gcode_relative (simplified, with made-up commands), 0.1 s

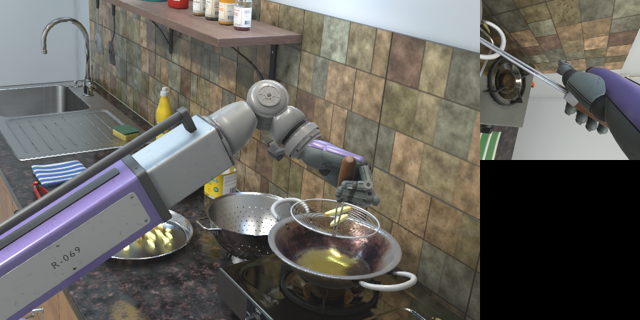R 593 292 374, 30 -58 -76, 94 33 12, 0, tips 54 100 77, 21 37 75, 5 34 71, -11 33 71, -27 36 67. Camera 612 -576 799, -21 91 -37, 97 25 6

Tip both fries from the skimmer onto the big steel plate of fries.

G91 G1 X-1.4 Y2.7 Z0.9 A0.3 B-0.2 C1.0 S0.0
M100 (little) 0.0 0.0 -1.1
